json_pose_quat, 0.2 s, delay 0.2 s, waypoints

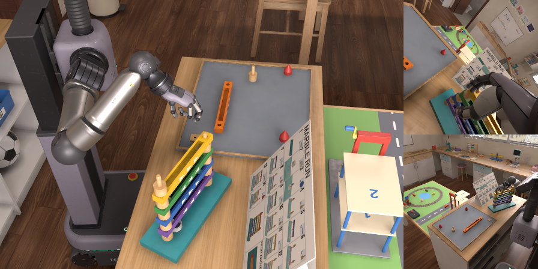R 378 -326 1076, 1 2 -100, 98 -22 0, 43, tips 13 11 105, 19 67 106, 5 67 105, -9 34 56. Base. Camera 447 -1278 1961, -2 70 -71, 100 -1 -3
{"arm": {"position": [0.378, -0.326, 1.076], "rotation": [0.007, -0.781, -0.625, -0.009], "gripper": 0.043, "thumb": [0.013, 0.011, 0.105], "index": [0.019, 0.067, 0.106], "middle": [0.005, 0.067, 0.105], "ring": [-0.009, 0.034, 0.056]}, "base": [0.000, 0.000, 0.000]}

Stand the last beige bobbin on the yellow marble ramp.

{"arm": {"position": [0.422, -0.203, 1.042], "rotation": [0.007, -0.767, -0.642, -0.010], "thumb": [0.013, 0.010, 0.104], "index": [0.019, 0.068, 0.106], "ring": [-0.009, 0.033, 0.056]}}
